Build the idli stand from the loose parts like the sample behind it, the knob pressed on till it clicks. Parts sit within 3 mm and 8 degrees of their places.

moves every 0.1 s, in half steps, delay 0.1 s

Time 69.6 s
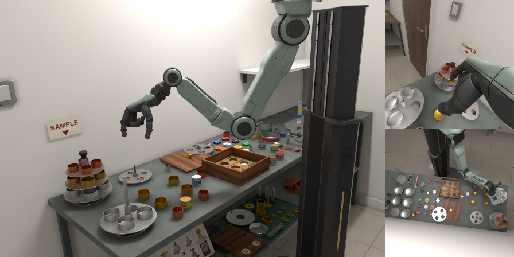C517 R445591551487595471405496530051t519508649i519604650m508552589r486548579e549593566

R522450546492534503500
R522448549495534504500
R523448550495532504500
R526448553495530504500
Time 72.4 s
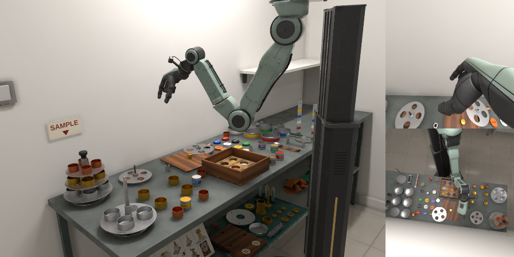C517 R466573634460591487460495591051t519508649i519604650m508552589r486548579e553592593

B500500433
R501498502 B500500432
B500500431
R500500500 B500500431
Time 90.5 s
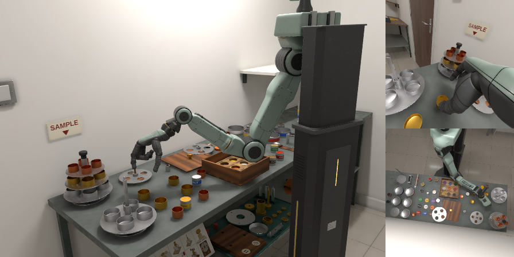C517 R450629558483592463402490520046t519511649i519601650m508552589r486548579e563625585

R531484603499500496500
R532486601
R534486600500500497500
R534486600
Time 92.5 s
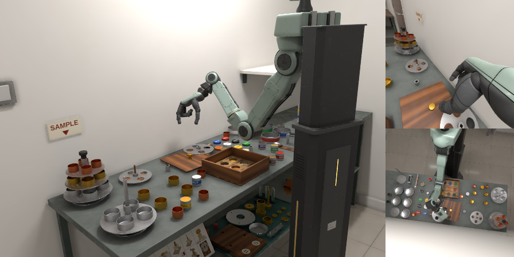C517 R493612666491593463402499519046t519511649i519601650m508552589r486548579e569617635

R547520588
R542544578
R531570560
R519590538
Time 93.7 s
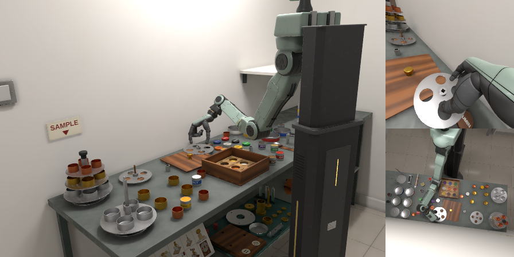C517 R506651691493593463402500519046t519511649i519601650m508552589r486548579e580619637

hold
hold
hold
R500500497t500503500i500497500
R499500496t500505500i500495500
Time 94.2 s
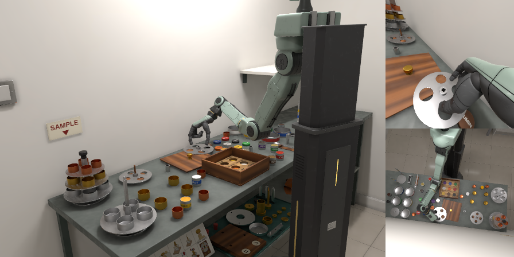C517 R506652691493593463402500519046t519511649i519601650m508552589r486548579e580619637

R500500493i500495500
R500500493t500504500i500495500
R500504493t500504500i500495500
R498508494t500504500i500495500
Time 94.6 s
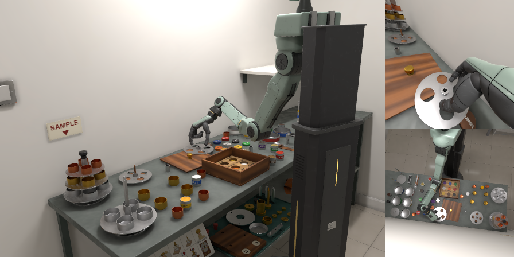C517 R506652690493593463402500519039t519516649i520596650m508552589r486548579e580620636

R498512494t500504500i500495500
R499512496t500504500i500495500
R500512497t500504500i500495500
R500510500t500504500i500495500
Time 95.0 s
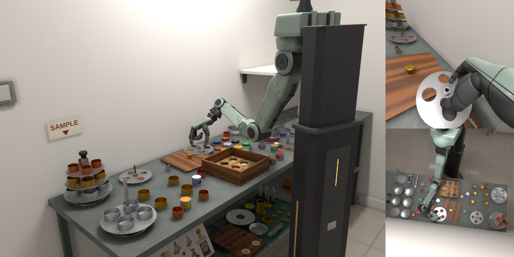C517 R505654688493593463402500519031t519521649i520589650m508552589r486548579e581621635

R500506500t500504500i500495500
R500504500t500505500i500495500
R500504500t500505500i500495500
Rt500505500i501494500
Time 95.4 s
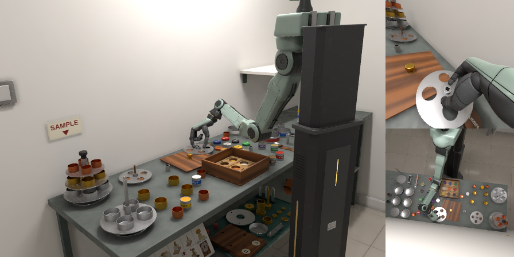C517 R505656688493593463402500519024t519525649i520583650m508552589r486548579e581621634

R500506500t500506500i501494500
Rt500506500i500499500
Rt499507499
Rt499503499i500496499
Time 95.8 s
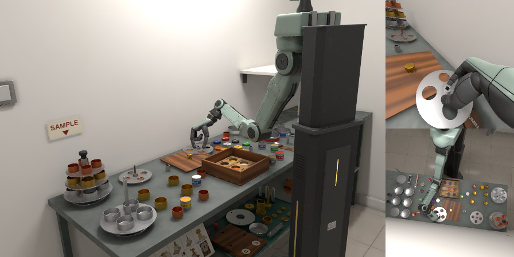C517 R505656689493593463402500519018t520529649i520580651m508552589r486548579e581621634

Rt499507498i501491498m500500499r500500499
Rt500506498i501490498m500500497r500500497
R502504499t500506499i501491498m500500496r500500496
R502502499t500506499i501492498m500500496
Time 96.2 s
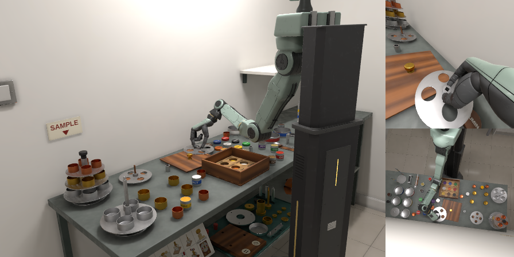C517 R505656688493593463402500519010t520534648i521576650m508552587r486548577e581621634

R502500499t500507499i501492498m500500496r500500497
Rt500509498i501491498m500500496r500500497
Rm500500496r500500497
R500500500t500505499i501494499m500500496r500501497
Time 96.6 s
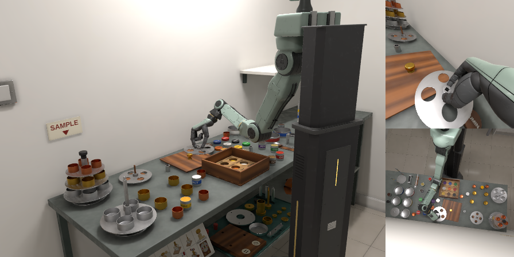C517 R506656688493593463402500519010t520535648i521575650m508552582r486548573e581621634

Rt500504499i501496499r500501497
R500498500m500501498r500501498
R500484500r500502499
R500466500
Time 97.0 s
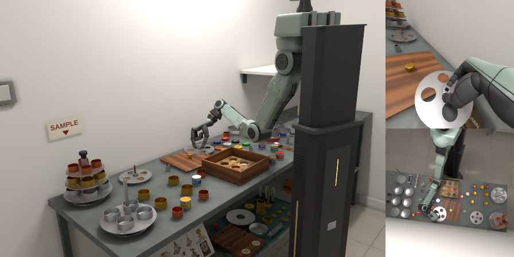C517 R506655688493593463402500519011t520534648i521575650m509553578r486549570e581621634

R500454500
R500446500i500495499
R500444500t501506499i501494498r500500499
R499444498t501507499i501492498m500500499r500500498
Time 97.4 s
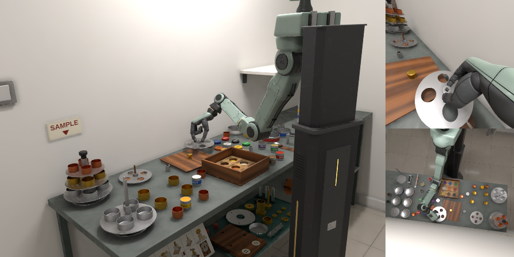C517 R506645688492593463402500520011t520534648i521575650m509553578r486551570e580620636

R497440492t501509498i501491497m500500498
R492434483500502500500t501510497i501490497r500501499
R483436455t501511497i501489497m500501499r500501499
R473444425499502498500
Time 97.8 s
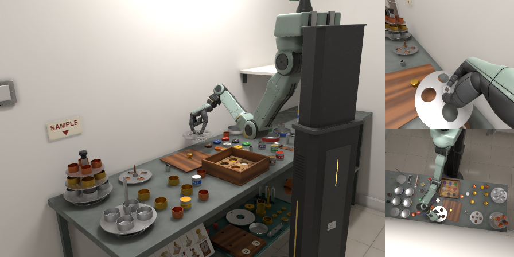C517 R504631685492593464402500521010t520535648i521574650m509553576r486551568e578618638

R466458406499504498500
R463468400498504501500
R463478400498504501500
R463482400
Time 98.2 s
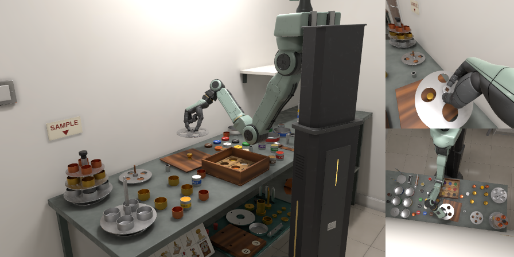C517 R497623665491593464403500524010t520535648i521574650m509554576r486552567e575622630

R463484400497504500500
R462486398498506501500
R462484398500504500500
R465484398500504500500
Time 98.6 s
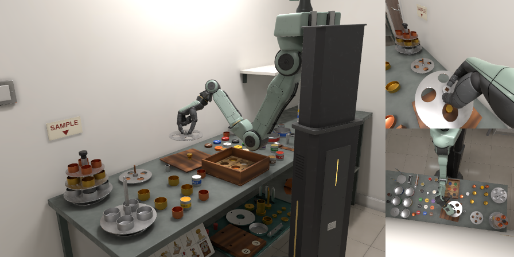C517 R489620642490593464404500527010t520535648i521574650m509554576r486552567e574625618

R463482400498504501500
R462484398498506501500
R462484398498506501500
R464484397498504501500
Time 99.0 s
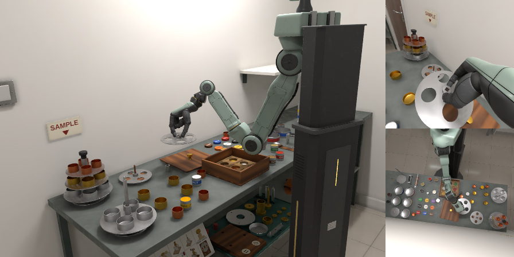C517 R480616619489593465405500531010t520535648i521574650m509554576r486552567e571626609

R465482398500504500500
R463482400500506500500
R463484400498506501500
R462484398498506501500
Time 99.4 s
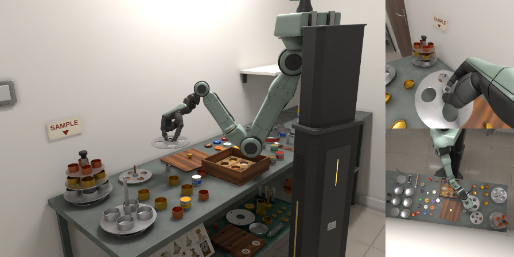C517 R472612597487593466406500535010t520535648i521574650m509554576r486552567e565626600

R462484398498506501500t502511498
R465482398498504501500
R465484398500504500500
R463484400500506500500
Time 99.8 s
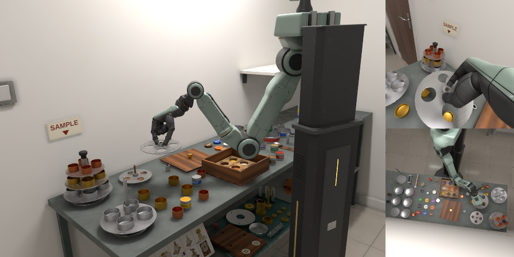C517 R464609574486593466408500539010t520535648i521575650m509554576r486552567e559623590

R463484400498506501500
R463482400498504501500
R465482398500504500500
R464482397500506500500
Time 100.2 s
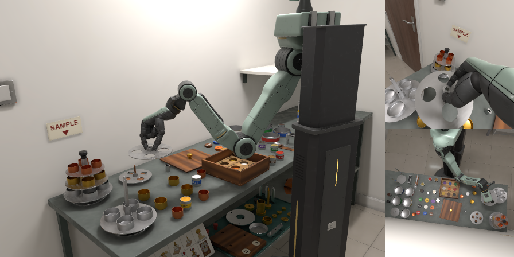C517 R456606551485593466410501543010t520535648i521575650m509554576r486552567e551618578

R462484398
R463484400500504503500
R463486400500504503500
R465494401498504501500
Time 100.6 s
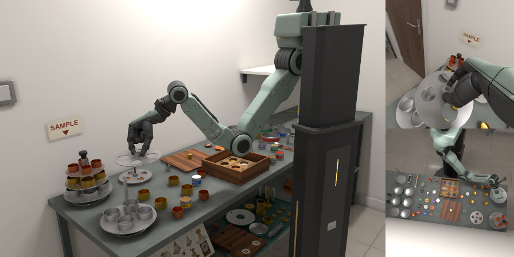C517 R447602528483593467411500546010t520535648i521575650m509554576r486552567e544610564

R466510406498504501500
R470526417
R483538448498502501500
R493538480
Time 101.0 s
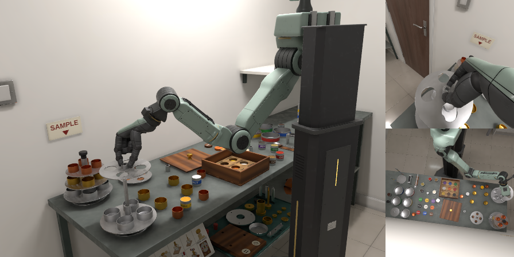C517 R440606509483593467412500548010t520535648i521575650m509554576r486552567e541602553

R499524498
R500506503
hold
hold
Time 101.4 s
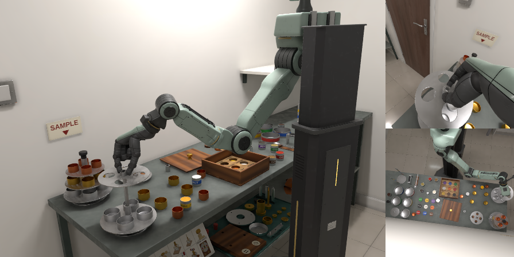C517 R440610507482593467413500548010t520535648i521575650m509554576r486552567e542603553

hold
hold
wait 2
R501500502500502500500
R501500502499502498500
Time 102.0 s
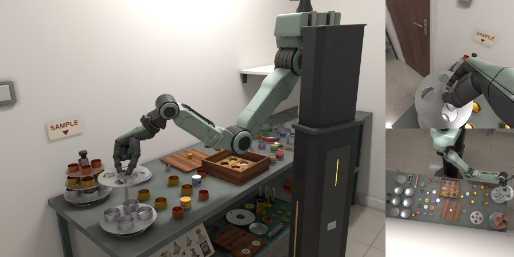C517 R440610507482593467413500549010t520535648i521575650m509554576r486552567e542603553

R500504503496500495500
R497508502498500491500
R496510501500500490500
R494508499501500489500
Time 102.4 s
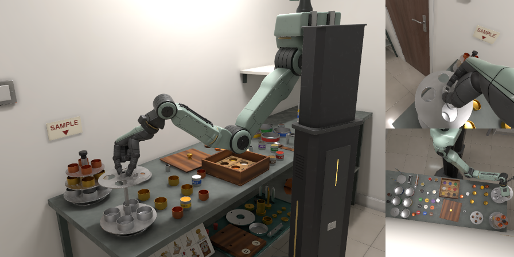C517 R440612508486593466413505549010t520535648i521575650m509554576r486552567e541603553

R497510500501500492500
R498508501
R501508502
R504504502
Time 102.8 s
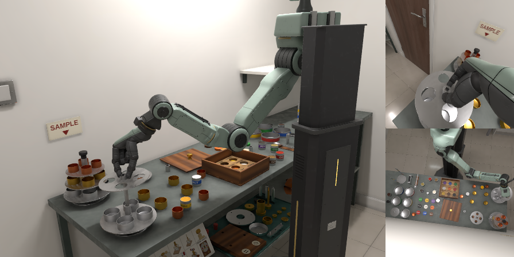C517 R439614508490594466413509549010t521535649i521574650m509554576r486552567e539600553

R506502501
R507500500500500503500
R507500500499500508500
R506502501500500513500
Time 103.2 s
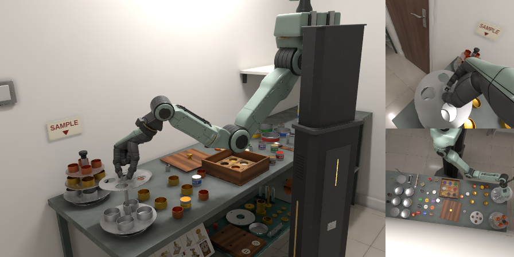C517 R440615508489593466413507549010t521535648i521575650m509554576r486552567e540602553

R504502499500500510500
R502502499500500507500
hold
R500500500
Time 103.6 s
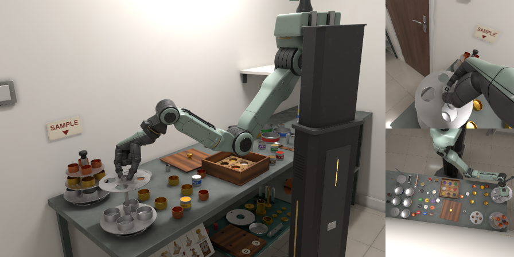C517 R440615508482592466413501549010t521535649i521575650m509554576r486552567e543605554

hold
hold
hold
R500518503
R501538502
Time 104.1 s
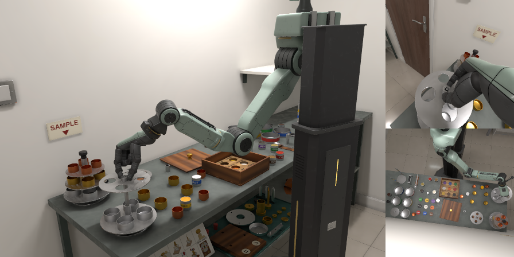C517 R440615508482592466413501549010t521535649i521575650m509554576r486552567e544605554

R501552502
R500556500
R500560500
R501558502
